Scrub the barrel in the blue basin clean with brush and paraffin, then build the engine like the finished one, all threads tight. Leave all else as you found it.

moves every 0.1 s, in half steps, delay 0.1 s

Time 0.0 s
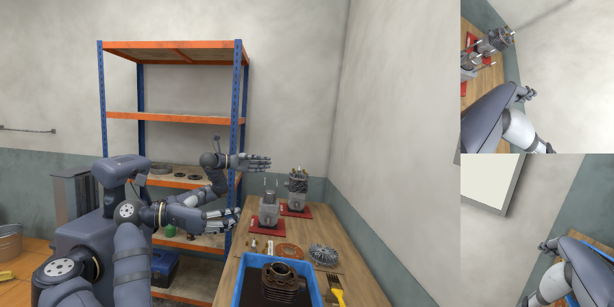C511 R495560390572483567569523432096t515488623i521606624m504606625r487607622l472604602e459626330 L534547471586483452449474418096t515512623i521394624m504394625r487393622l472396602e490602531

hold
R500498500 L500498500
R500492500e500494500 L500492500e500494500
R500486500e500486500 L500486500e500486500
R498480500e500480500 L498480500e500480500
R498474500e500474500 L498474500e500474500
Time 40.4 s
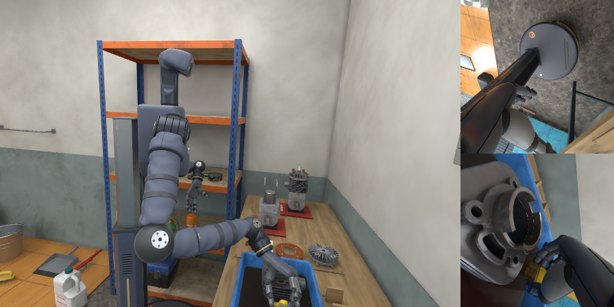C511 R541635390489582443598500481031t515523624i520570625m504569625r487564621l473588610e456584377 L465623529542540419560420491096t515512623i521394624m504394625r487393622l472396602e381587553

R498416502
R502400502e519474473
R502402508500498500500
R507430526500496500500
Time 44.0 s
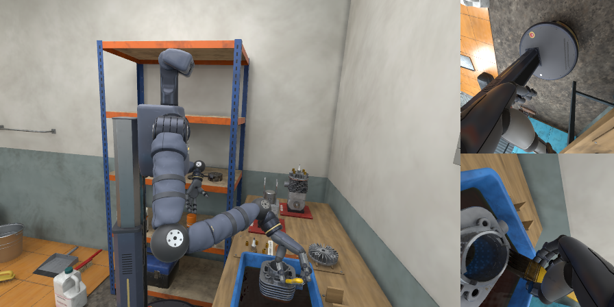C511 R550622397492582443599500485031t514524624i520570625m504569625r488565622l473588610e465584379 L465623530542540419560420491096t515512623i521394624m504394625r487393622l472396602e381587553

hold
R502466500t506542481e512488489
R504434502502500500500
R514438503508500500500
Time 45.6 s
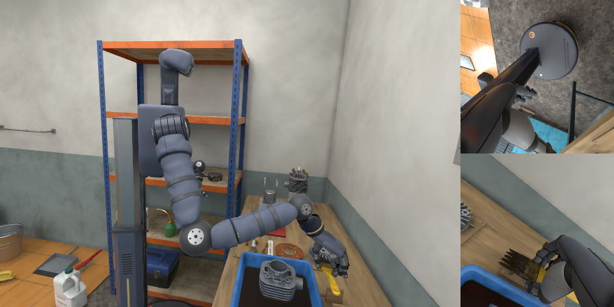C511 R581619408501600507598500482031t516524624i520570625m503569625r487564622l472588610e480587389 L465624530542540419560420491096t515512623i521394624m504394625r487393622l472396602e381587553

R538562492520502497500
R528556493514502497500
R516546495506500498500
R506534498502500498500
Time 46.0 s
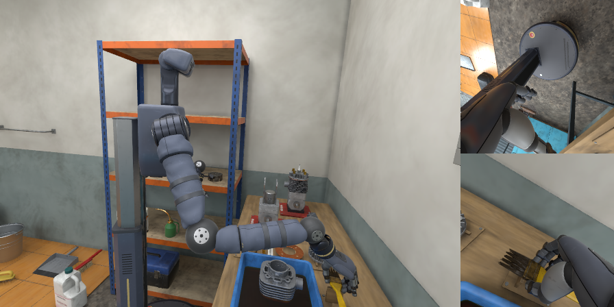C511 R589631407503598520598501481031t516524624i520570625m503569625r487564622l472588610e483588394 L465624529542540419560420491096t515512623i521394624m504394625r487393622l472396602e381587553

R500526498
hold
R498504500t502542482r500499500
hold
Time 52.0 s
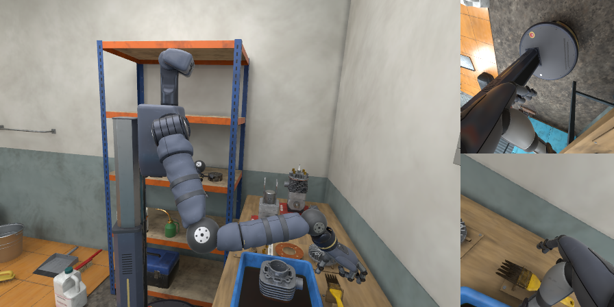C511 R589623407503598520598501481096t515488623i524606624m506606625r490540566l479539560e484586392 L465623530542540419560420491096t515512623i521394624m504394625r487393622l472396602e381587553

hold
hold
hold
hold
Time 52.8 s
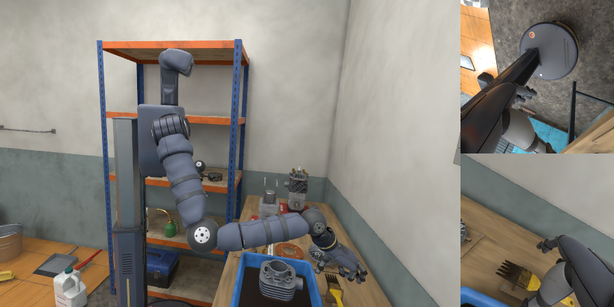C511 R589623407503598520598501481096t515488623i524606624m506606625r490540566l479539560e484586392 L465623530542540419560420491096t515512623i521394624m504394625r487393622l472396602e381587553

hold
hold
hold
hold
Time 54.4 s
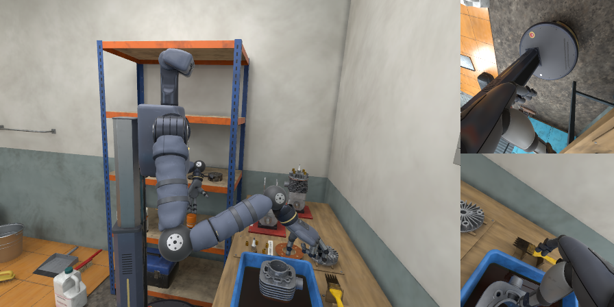C511 R561613415503600508596499473085t515498625i524597626m506598625r490540566l479539559e467591389 L465624529542540419560420491096t515512623i521394624m504394625r487393622l472396602e381587553

R419516525490506504500e446506500
R427516523492504504500
R457510514494502502500
R486504505
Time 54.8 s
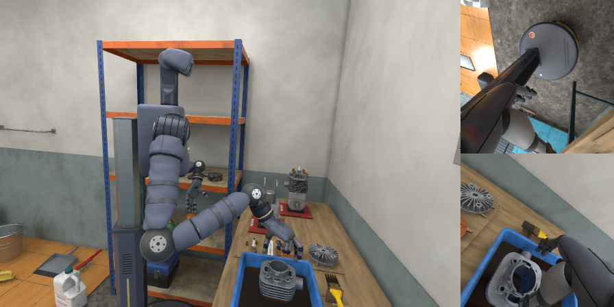C511 R546615419501600501595499469086t515497625i524598625m506597625r490540566l479539560e454592389 L465623530542540419560420491096t515512623i521394624m504394625r487393622l472396602e381587553

hold
hold
R502522500500500502500
R502542498
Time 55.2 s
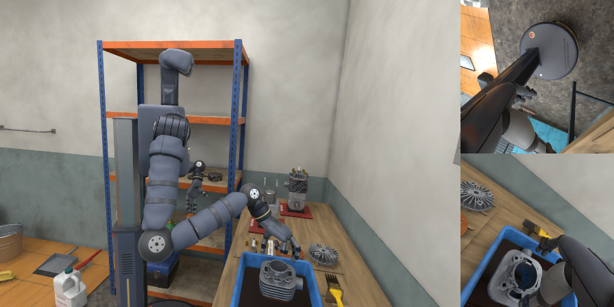C511 R544617420501600500595499469086t515497625i524598625m506597625r490540566l479539560e453592389 L465624530542540419560420491096t515512623i521394624m504394625r487393622l472396602e381587553

R502546496
R502538496
R500534498
R500528500
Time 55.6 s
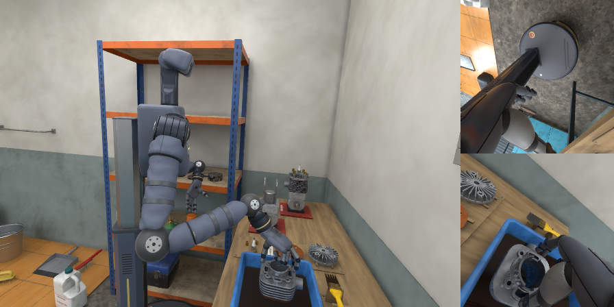C511 R545626419500600500595500469086t515497625i524598625m506597625r490540566l479539560e451593390 L465623529542540419560420491096t515512623i521394624m504394625r487393622l472396602e381587553

R500514502
R500504502500500502500
R500500500
Rt500503500i500496500m500495500
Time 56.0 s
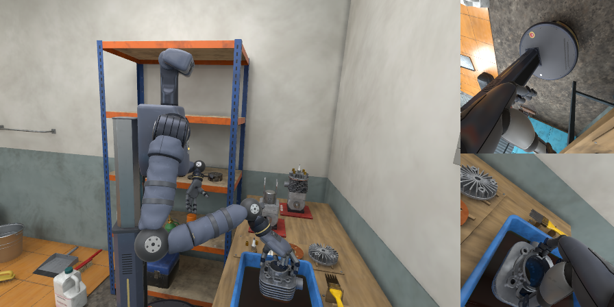C511 R545629419499600500595501469086t515497625i524598625m506597625r490540566l479539560e450594391 L465623530542540419560420491096t515512623i521394624m504394625r487393622l472396602e381587553

Rt500504500i500495500
Ri500495500m500495500
Rt500503500i500495500m500495500
Rt500503500i500495500m500495500
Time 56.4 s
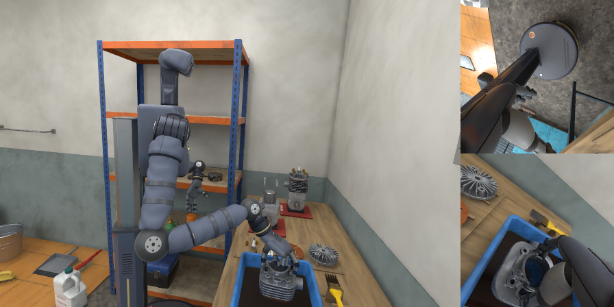C511 R545629419499600500595501469077t515501625i523592625m506592625r490540566l479539560e450594391 L465623529542540419560420491096t515512623i521394624m504394625r487393622l472396602e381587553

Rt500503500i500495500m500495500
Rt500503500i500495500m500495500
Rt500503500i500495500m500500501
Rt500503500i500501500m500501500
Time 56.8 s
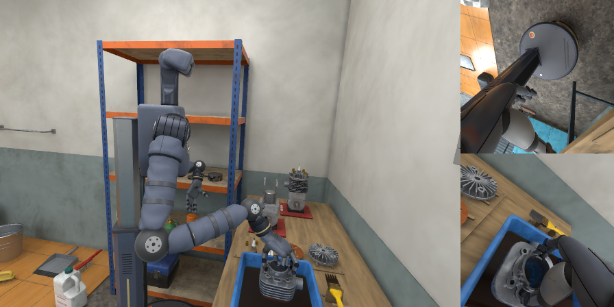C511 R545629419499600500595501469068t515504625i524587625m506588625r490540566l479539560e450594391 L465624529542540419560420491096t515512623i521394624m504394625r487393622l472396602e381587553

Rt500503500i500501500m500501500
Rt500503500
Rt500503500
Rt500504500
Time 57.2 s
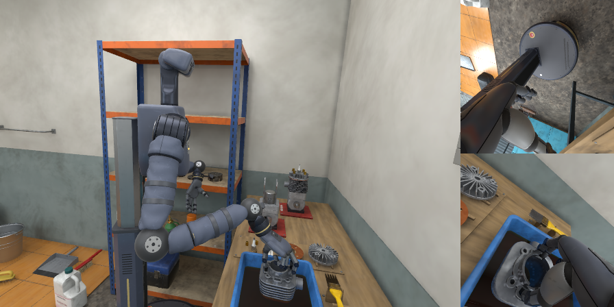C511 R545629419499600500595501469066t515508625i524588625m506589625r490540566l479539560e450594391 L465623530542540419560420491096t515512623i521394624m504394625r487393622l472396602e381587553

hold
Rt500503500
Rt500503500
hold
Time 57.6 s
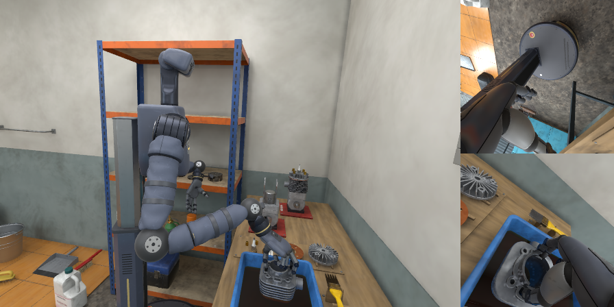C511 R545629419499600500595501469063t515511625i524588625m506589625r490540566l479539560e450594391 L465623530542540419560420491096t515512623i521394624m504394625r487393622l472396602e381587553

Rt501515498i499491500m500491499r500500498l500500499
Rt502533493i499482499m500482497r500500497l500500497
Rt504546485i498474497m500475494r500500497
Rm500475494r500500497l501500497
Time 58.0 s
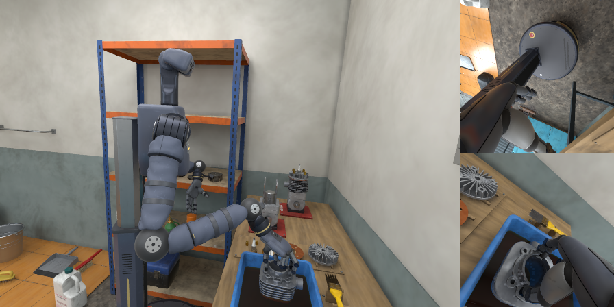C511 R545629419499600500595501469059t515513624i524586625m506589625r490540564l479539558e450594391 L465623530542540419560420491096t515512623i521394624m504394625r487393622l472396602e381587553

Rt504547484i498474496m499472493r500500497
R500500500r500500497l501501498
Ri498473496r500500497l500500498
hold
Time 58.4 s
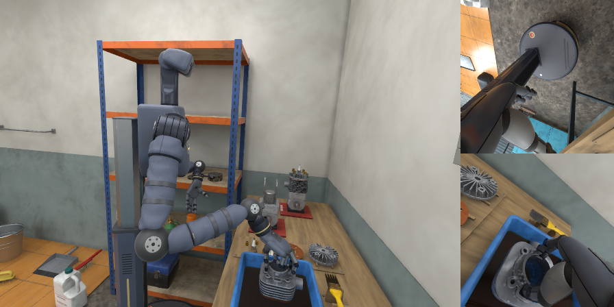C511 R545629419499600500595501469059t515514625i524586625m506589625r490540561l479540555e450594391 L465623530542540419560420491096t515512623i521394624m504394625r487393622l472396602e381587553

Rm500472493r500501497l500500498
R500492498500498500500
R498482496500496500500
R496480490500490498500r499501499l500501499
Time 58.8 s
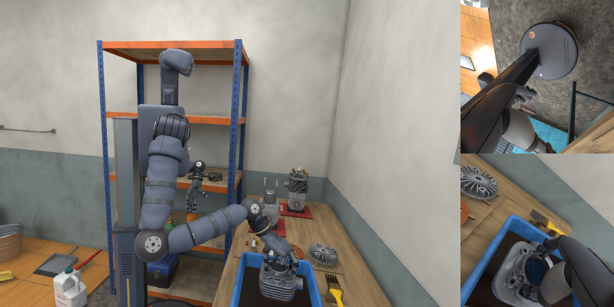C511 R545629419499600500595501470059t516514625i524586625m506589626r490541558l479540553e450593391 L465624530542540419560420491096t515512623i521394624m504394625r487393622l472396602e381587553

R493478484500482498500
R489480480500476498500
R489482480502474498500t504547483m500475494r500501499l500501499
R489474480500474498500
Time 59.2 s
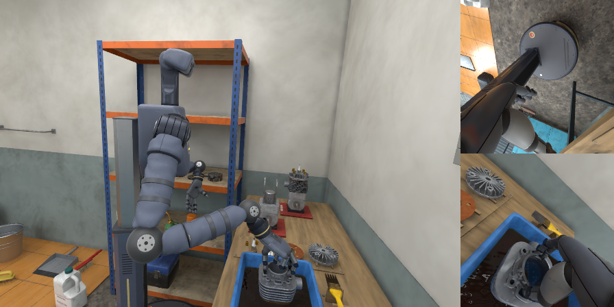C511 R543628415499600500599501484057t516513625i525585626m506586625r490542557l478541552e447589384 L465623529542541419560420491096t515512623i521394624m504394625r487393622l472396602e381587553

R489474480500474498500
R491480482500476498500
R489488486500480498500
R491486488500480498500e498464464
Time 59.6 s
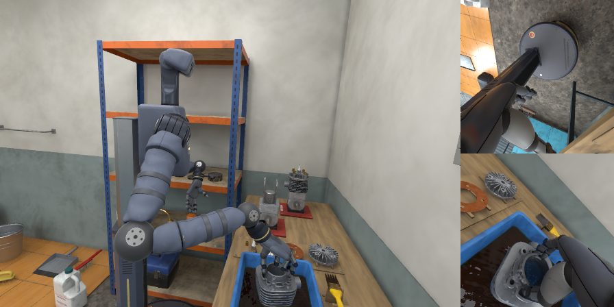C511 R541626411499600500600501503057t516513625i525585626m506586626r490542556l478541551e445581375 L465623529542541419560420491096t515512623i521394624m504394625r487393622l472396602e381587553

R494486490500478500500e502460462
R494486490500472498500e506454462
R492488490500468498500e508448460
R492488490500470500500e512448461
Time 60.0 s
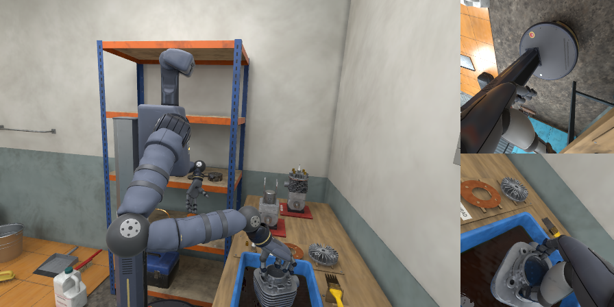C511 R540626408499600500597501522057t516514625i525585626m506586626r490542556l478541551e445573367 L465623529542541419560420491096t515512623i521394624m504394625r487393622l472396602e381587553

R496486492500472498500e517450467
R496486494500474498500e517450469
R494486496502474498500e519448471
R494488494502474500500
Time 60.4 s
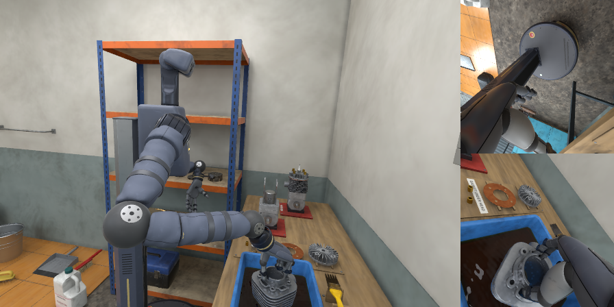C511 R539626406499600500590501543057t516513625i525585626m506586626r490542556l478541551e448562360 L465623529542541419560420491096t515512623i521394624m504394625r487393622l472396602e381587553

R496486494500474500500
R496488496500478498500
R496488498500480498500
R494488498500478500500
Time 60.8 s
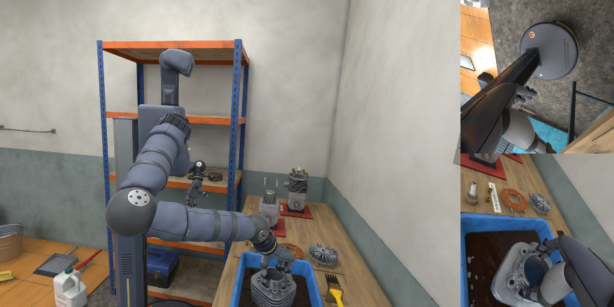C511 R538626405499600500582500557057t516514625i525585626m506586626r490542556l478541551e452553355 L465623529542541419560420491096t515512623i521394624m504394625r487393622l472396602e381587553

R496486498500476500500
R498486498500476498500
R498488498502476498500
R496488498502474500500
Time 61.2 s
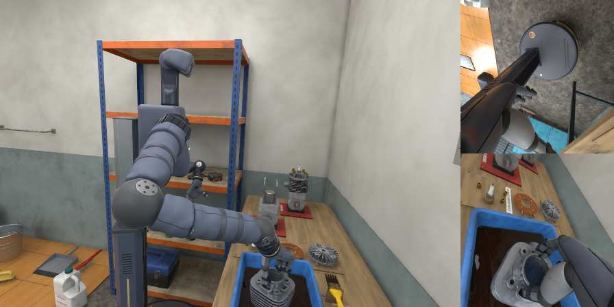C511 R538625404500600500569500572057t516514625i525585626m506586626r490542556l478541551e456548353 L465623529542541419560420491096t515512623i521394624m504394625r487393622l472396602e381587553

R494488500500472500500
R498488500500472500500
R498488500500470500500
R498488500500468498500
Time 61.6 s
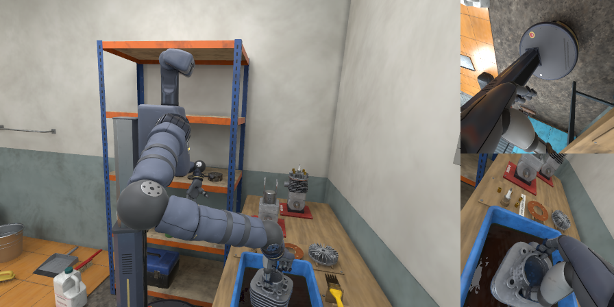C511 R537626403499600500552501585057t516514625i525585626m506586626r490542556l478541551e459548353 L465623529542541419560420491096t515512623i521394624m504394625r487393622l472396602e381587553

R496488500500466498500
R496488500500464500500
R498488500500464500500
R498490502500466500500
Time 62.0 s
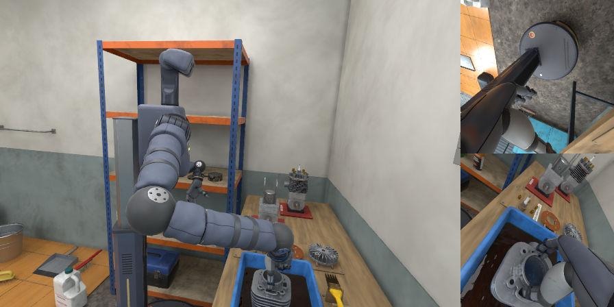C511 R537626403500600499527501596057t516514625i525585626m506586626r490542556l478541551e462552355 L465623529542541419560420491096t515512623i521394624m504394625r487393622l472396602e381587553

R496490502500470500500
R498490500500474500500
R498492500502478500500
R496492502502482500500
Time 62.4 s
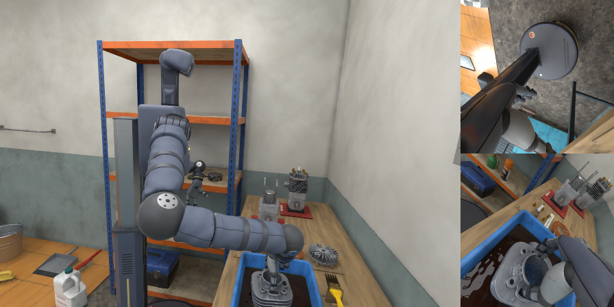C511 R537627403500600499505501600057t516514625i525585626m506586626r490542556l478541551e466556357 L465623529542541419560420491096t515512623i521394624m504394625r487393622l472396602e381587553

R496494502500484500500
R498498502500482500500
R498500502500480500500
R498496502
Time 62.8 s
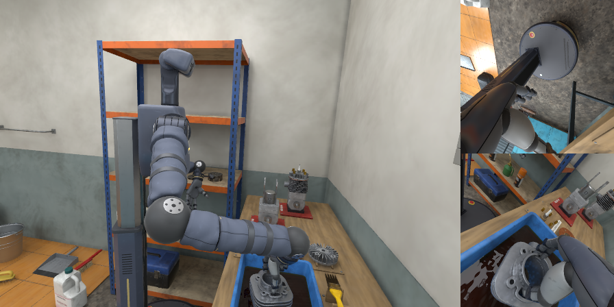C511 R537628403500600500493500600057t516513625i525585626m506586626r490542556l478541551e469559360 L465623529542541419560420491096t515512623i521394624m504394625r487393622l472396602e381587553

R498494500500496500500
hold
hold
R498488500500500500500
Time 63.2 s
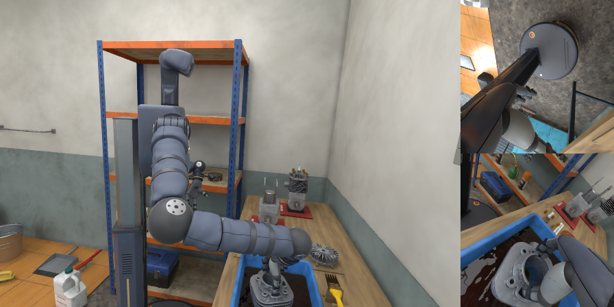C511 R537628403500600500488500599057t516514625i525585625m506586626r490542556l478541551e470560361 L465624529542540419560420491096t515512623i521394624m504394625r487393622l472396602e381587553

hold
hold
hold
R498488502
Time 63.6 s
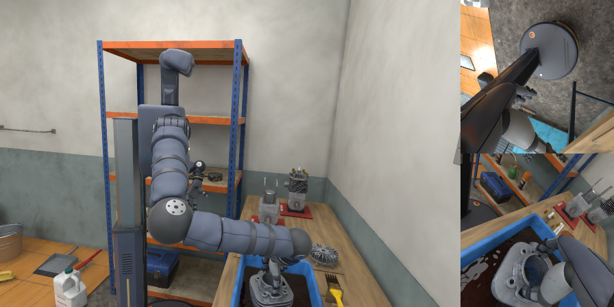C511 R537628402500600500488500599057t516514625i525585626m506586626r490542556l478541551e470560360 L465624529542541419560420491096t515512623i521394624m504394625r487393622l472396602e381587553

hold
hold
hold
hold
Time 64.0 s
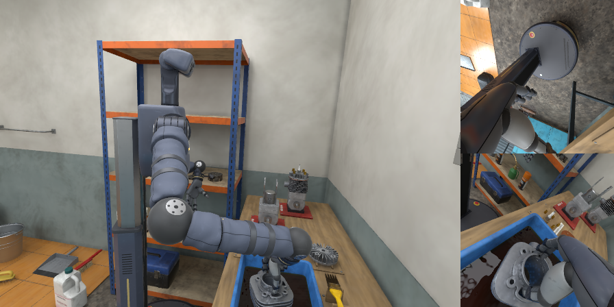C511 R537628402500600500488500599057t516514625i525585626m506586626r490542556l478541551e470560360 L465623529542541419560420491096t515512623i521394624m504394625r487393622l472396602e381587553

hold
hold
hold
hold
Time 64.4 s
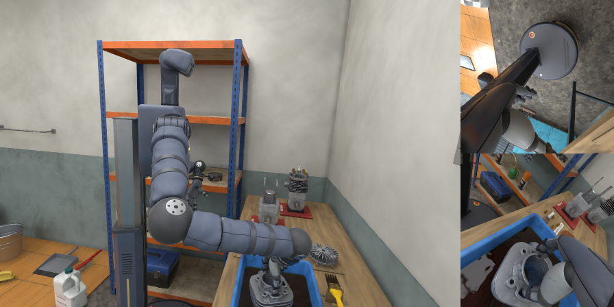C511 R537628402500600500488500599057t516514625i525585626m506586626r490542556l478541551e470560360 L465624529542541419560420491096t515512623i521394624m504394625r487393622l472396602e381587553

R498498502t501528494i498485499m500486497
R498502502t500503500i500499500m500499500
R498502502498500500500t500499500i500501500m500501500
Rt500498500i500503500m500503500
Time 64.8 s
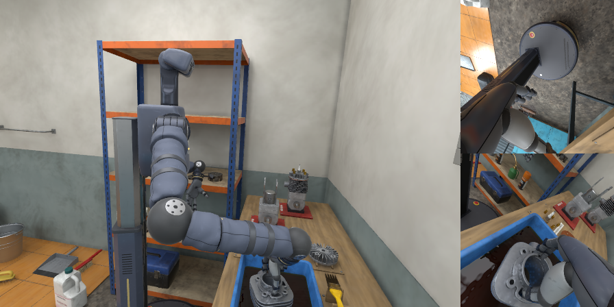C511 R537628403500600500488500599060t516511625i525586626m506587626r490542556l478541551e470560361 L465623529542540419560420491096t515512623i521394624m504394625r487393622l472396602e381587553

Rt500498499i500504500m500504500
Rt500493499i500507500m500507500r500499502l500499501
Rt500484499i499511500m500512500r500500504l500499503
Rt500489500i499508500m500508500r500499503
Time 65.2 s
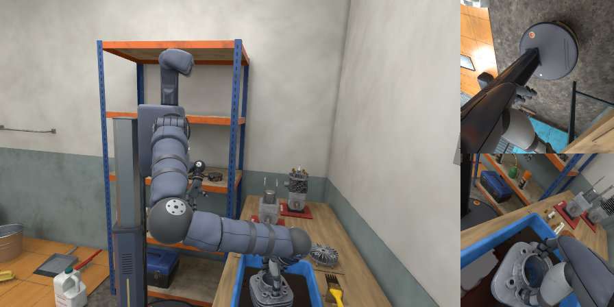C511 R537629403500600500488500599072t516506624i525593626m506593626r490542557l478541552e470560361 L465624529542540419560420491096t515512623i521394624m504394625r487393622l472396602e381587553

Rt499496500i499502500m500501500r500499506l501499505
Ri500496499m501496499
Ri500496499m501496499r500499505l500500503
Rt500501500i500498500r500500502l500500502
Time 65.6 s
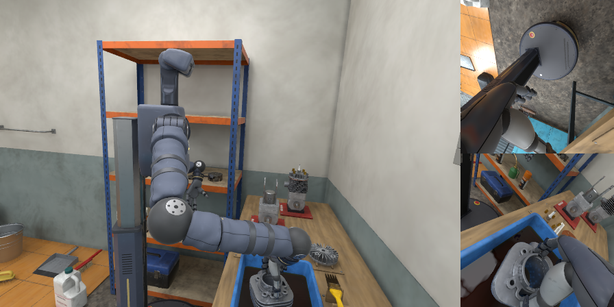C511 R537629403500600500488500599083t515498624i524595625m506596625r490540564l479539557e470560361 L465624529542540419560420491096t515512623i521394624m504394625r487393622l472396602e381587553

Rt500501500m500499500r500500502
hold
Rl501500501
hold
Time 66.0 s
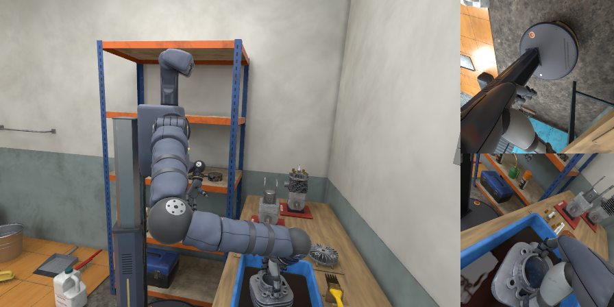C511 R536629403500600500488500599081t515499624i524594625m507595625r490540566l478539559e470560361 L465624530542540419560420491096t515512623i521394624m504394625r487393622l472396602e381587553

R500492500
R500476500
R498464500
R498460500
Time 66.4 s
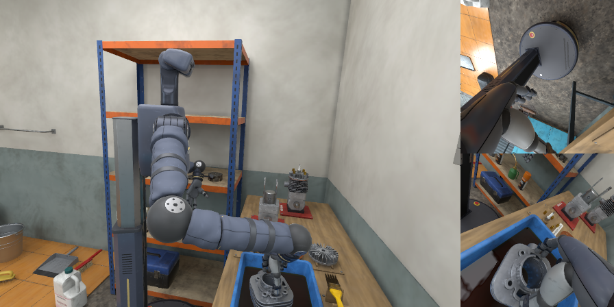C511 R537625403500600500488500599081t515499624i524594626m507594625r490540566l479539559e470559360 L465624529542540419560420491096t515512623i521394624m504394625r487393622l472396602e381587553

R500468500
R500484500
hold
hold
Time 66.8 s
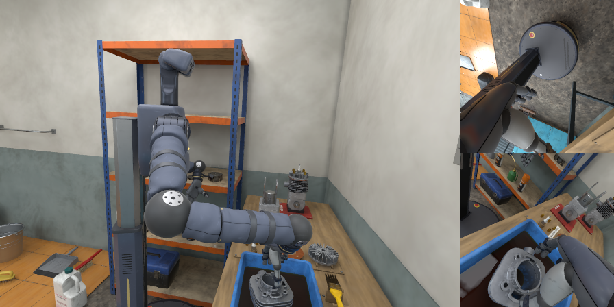C511 R536620403500600500488500599081t515499624i524594626m507594625r490540566l479539559e470555358 L465624530542540419560420491096t515512623i521394624m504394625r487393622l472396602e381587553

R498498498502514498500t500504500i500497500m500496500
R494496498504530496500t500513500i500489500m500488500
R492494498504536496500t500513500i500489500m500488500
R494494500506534496500t500512500i500489500m500488500
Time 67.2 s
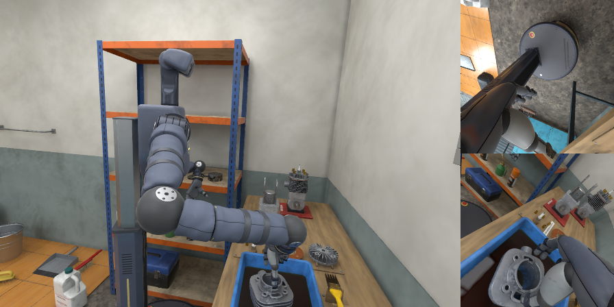C511 R536620403502600501502499600065t515507624i524587626m507586625r490540566l479539559e466552356 L465624529542540419560420491096t515512623i521394624m504394625r487393622l472396602e381587553

R494494500506534496500t500511500i500488500m500488500
R494496498506536498500t500510500i500488500m500488500
R494496498504536498500t500509500i500489500m500490500e460490494
R492496498504534496500t500507500i500494500m500495500
